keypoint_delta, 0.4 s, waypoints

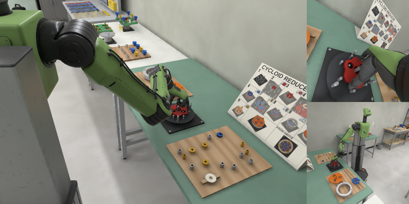R 141 672 933, 3 100 -5, 100 -3 -4, 58, tips 14 -3 125, 14 95 126, 6 45 63, -10 43 56. Base. Camera 1570, 1 56 83, 100 -2 0

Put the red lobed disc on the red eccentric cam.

R500502499515500499485501501t502519502i501481501m500500500r500500500 B500500500
